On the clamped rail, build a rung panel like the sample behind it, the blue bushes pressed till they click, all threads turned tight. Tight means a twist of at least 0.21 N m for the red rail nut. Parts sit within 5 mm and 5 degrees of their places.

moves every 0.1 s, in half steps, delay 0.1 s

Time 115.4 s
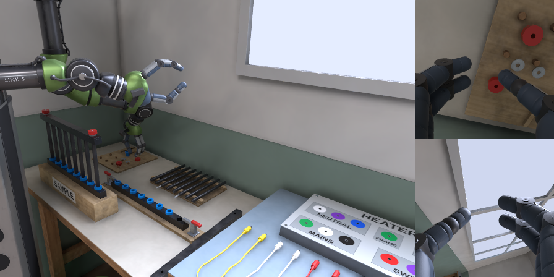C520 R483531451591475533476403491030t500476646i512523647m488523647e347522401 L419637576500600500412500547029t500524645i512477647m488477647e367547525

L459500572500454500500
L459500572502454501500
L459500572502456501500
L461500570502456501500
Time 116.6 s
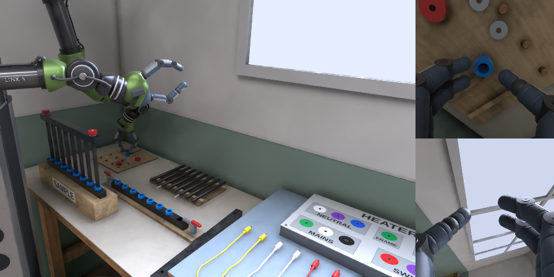C520 R483531451591475533476403491030t500476646i512523647m488523647e347522401 L405642602500600500400500493029t500524645i512477647m488477647e379545542

L500512497
L498522499
L498526499
L498522499
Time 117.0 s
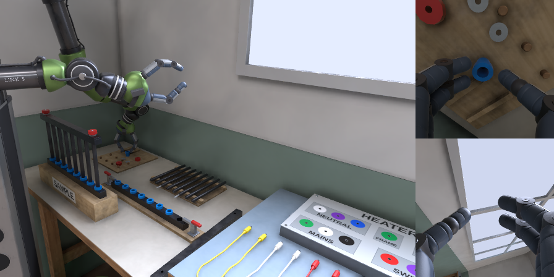C520 R483531451591475533476403491030t500476646i512523647m488523647e347522401 L405645602500600500400500493029t500524645i512477647m488477647e380545542

L498514499
hold
hold
hold
Lt500492500i500508500m500508500
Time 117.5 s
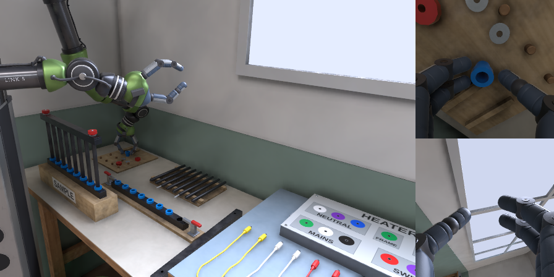C520 R483531451591475533476403491030t500476646i512523647m488523647e347522401 L405647602500600500400500493029t500524645i512477647m488477647e381544544

Lt500498500i500502500m500502500
Lt500489496i500509497m500509497
Lt500496500i500505500m500505500
Lt500500501
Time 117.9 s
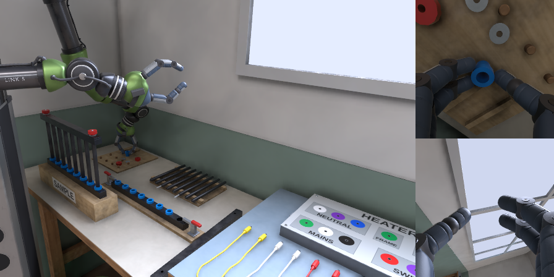C520 R483531451591475533476403491030t500476646i512523647m488523647e347522401 L405647602500600500400500493018t500517644i512482646m488482646e381544544

Lt500494498i500506498m500506498
Lt500482491i500514494m500513494
Lt500473485i500520490m500519490
L500488500t500475487
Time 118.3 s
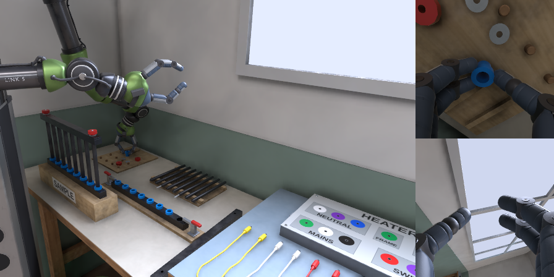C520 R483531451591475533476403491030t500476646i512523647m488523647e347522401 L405647602500600500400500493015t500516644i512484646m488484646e381544544

L501470498t500476488i500522490m500520491
L501448498i500523490
L500432497t500477489
L498430499
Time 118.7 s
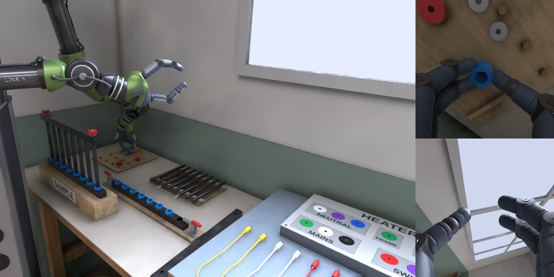C520 R483531451591475533476403491030t500476646i512523647m488523647e347522401 L405641602500600500400500493014t500515643i512483646m488484645e379545541

L498440499
L498458499
hold
hold
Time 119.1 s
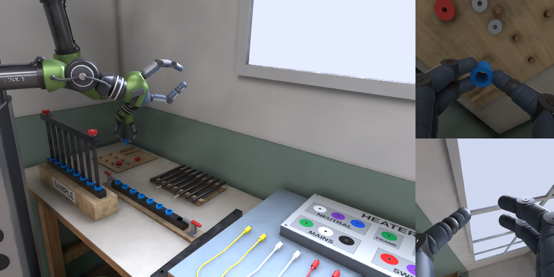C520 R483530451591475533476403491030t500476646i512523647m488523647e347522401 L405631602500600500400500493014t500515643i512483646m488484645e376546537

hold
hold
B500497499
B500487495
B500473490
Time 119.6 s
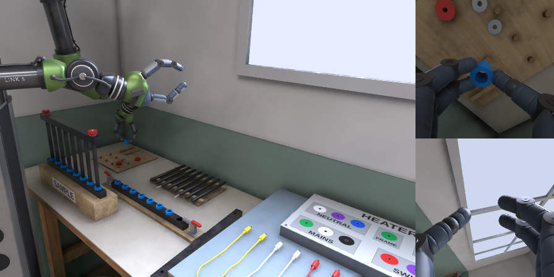C520 R483530451591475533476403491030t500476646i512523647m488523647e347522400 L405631602500600500400500493014t500515643i512483646m488484645e376546536

L503494492502500501500 B501460485
B502450481
B502444478
B501441477
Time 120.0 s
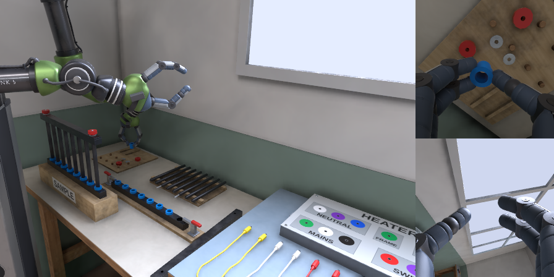C520 R487530432592475529476403493030t500476646i512523647m488523647e350522387 L416631586500600500400500497014t500515643i512483646m488484645e385546521

B501442477
L495502504 B501446479
B501454482
B501465486
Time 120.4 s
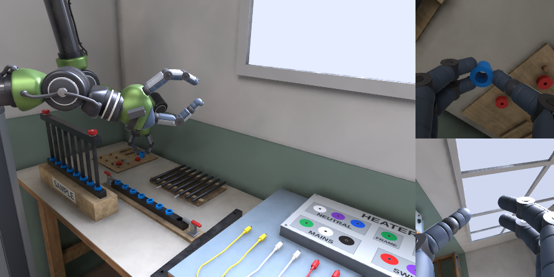C520 R495531398594475523476403494030t500476646i512523647m488523647e354522364 L434631557500600500400500504014t500515643i512483646m488484645e398546496

Lt500478490i500524489 B501478491
B500490496
B501492497
B503482493
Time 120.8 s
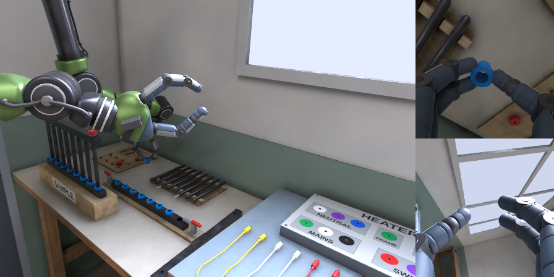C520 R496531383595475520475403494030t500476646i512523647m488523647e355522354 L440631545500600501400500507014t500515643i512484646m488485645e402546485

B506467488
B508455483
B509446479
B509441477
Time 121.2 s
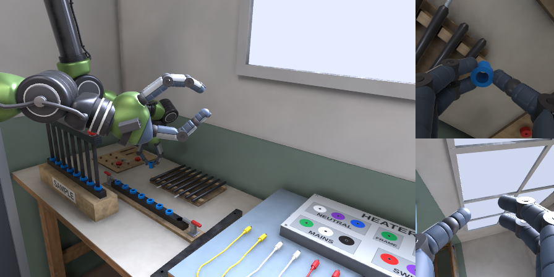C520 R499530373595475517475403496030t500476646i512523647m488523647e357522345 L448632534500600499401500510014t500515643i512484646m488485645e409546473

B510441478
B509444479
B508451481
B506460484
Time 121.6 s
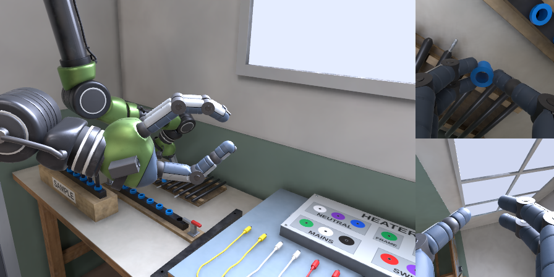C520 R506531336596475510475403497030t500476646i512523647m488523647e362522322 L466631502500600501402500517014t500515643i512484646m488485645e422546447

B505472488
B503485493
hold
hold
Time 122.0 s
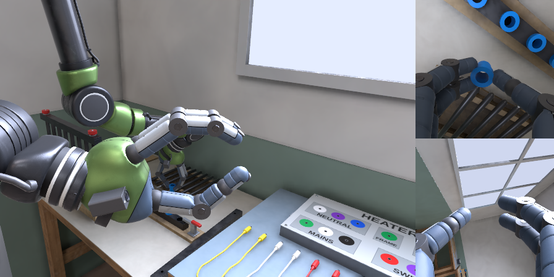C520 R507531319597475507475403498030t500476646i512523647m488523647e363522310 L474631487500600501402500521014t500515643i512484646m488485645e428546433

hold
hold
hold
hold
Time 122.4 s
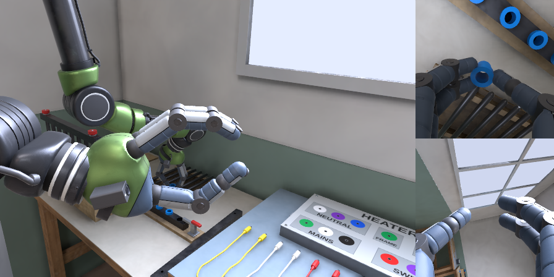C520 R507530322596475507475403499030t500476646i512523647m488523647e363522311 L474632489500600500402500521014t500515643i512484646m488485645e428546433

hold
hold
hold
hold
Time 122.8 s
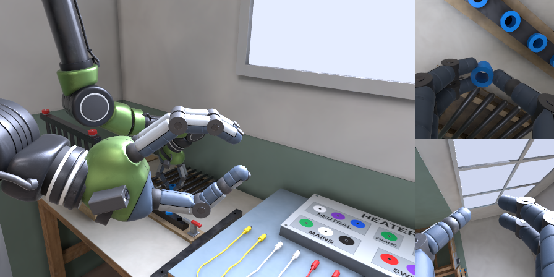C520 R507531321597475507475403498030t500476646i512523647m488523647e363522310 L474631487500600500402500521014t500515643i512484646m488485645e428546433

L504498495500492494500
L510498489501482490500
L515502480503472484500
L518506479502464482500
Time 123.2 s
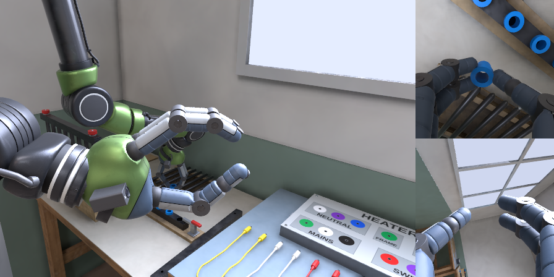C520 R507530321597475507475403498030t500476646i512523647m488523647e363522310 L475631487503600500401503517014t500515643i512484646m488485645e427546433

L519510477502460482500
L518510479500460481500
L514510477500460483500
L514508477499458485500
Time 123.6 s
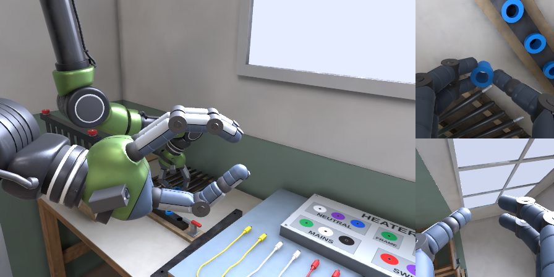C520 R507531321597475507475403498030t500476646i512523647m488523647e363522310 L478633483513599504401513493014t500515643i512484646m488485645e425546431

L512506477498458487500
L512504477498458489500
L510504476496458488500i500524488m500519492
L508504477495458490500
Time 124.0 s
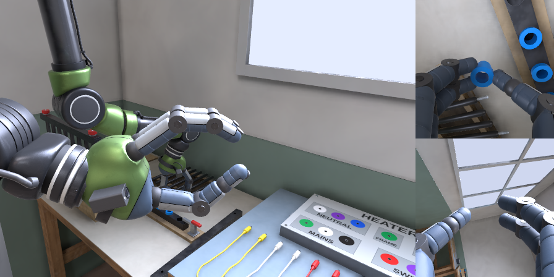C520 R507530321597475507475403498030t500476646i512523647m488523647e363522310 L481634479520598508408522468014t500515643i512484646m488485645e423547429

L506502477494456492500
L506502477492456493500
L505502474492456493500
L503500473491458495500
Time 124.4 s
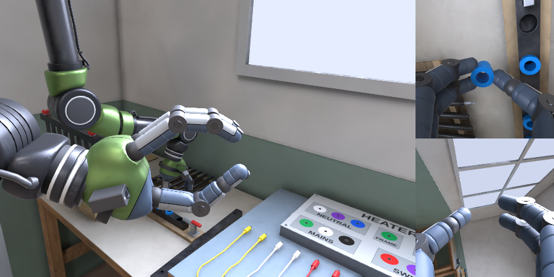C520 R507530321597475507475403498030t500476646i512523647m488523647e363522310 L483635475523597511421525444014t500516644i512484646m488485645e421547428

L499500472491458497500
L499498472489458496500
L500498470488458498500
L498498470485458499500
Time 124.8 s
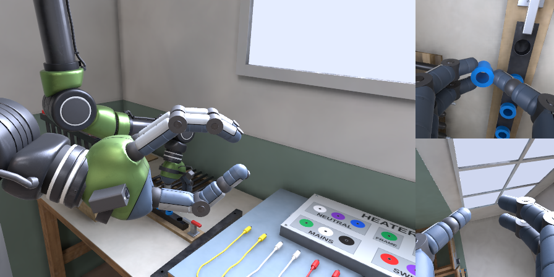C520 R507531321597475507475403498030t500476646i512523647m488523647e363522310 L483635470522597511440523423014t500516644i512484646m488485645e419547426

L498498468485458501500
L497496467484458503500
L497496465484460503500
L497498465484462503500
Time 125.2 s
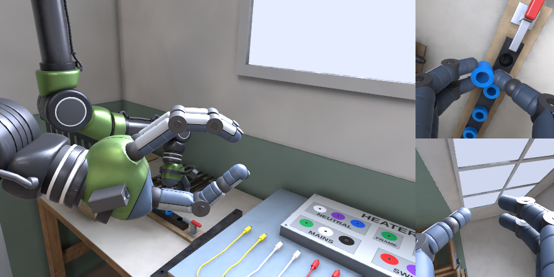C520 R507530321596475507475403498030t500476646i512523647m488523647e363522310 L483635465519598508462515409014t500516644i512484646m488485645e417547424

L496516473486472504500
L497532484490482503500
L498530493
hold
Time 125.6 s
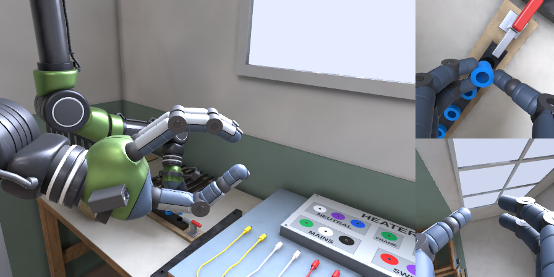C520 R507530321596475507475403498030t500476646i512523647m488523647e363522310 L482637460516599503480506402014t500516644i512484646m488485645e417547424

hold
hold
hold
hold
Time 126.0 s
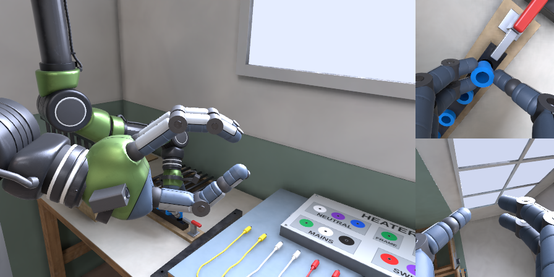C520 R507531321597475507475403498030t500476646i512523647m488523647e363522310 L482639459515599503482506402014t500516644i512484646m488485645e417547424

L500500500
hold
L502500501
hold
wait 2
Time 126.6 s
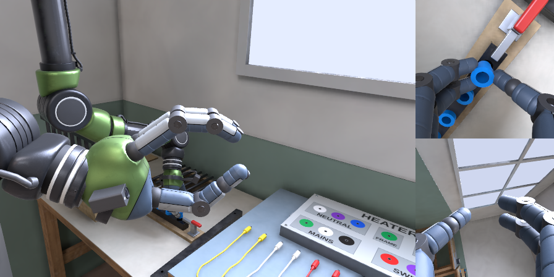C520 R507531321597475507475403498030t500476646i512523647m488523647e363522310 L483639459515599503481506402014t500516644i512484646m488485645e417547425

L499500497
L499502497
L499504496497498501500
L499506497
L499506497
L498506499
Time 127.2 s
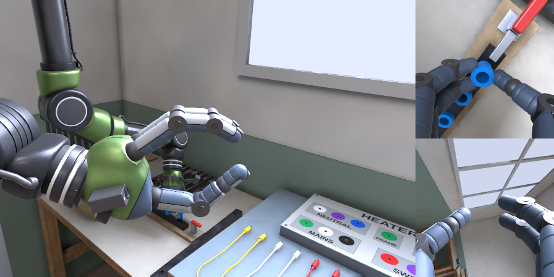C520 R507530321596475507475403498030t500476646i512523647m488523647e363522310 L482640459515599502482505402014t500516644i512484646m488485645e418547425

L498504499
L496502501
L496502501
L494502500
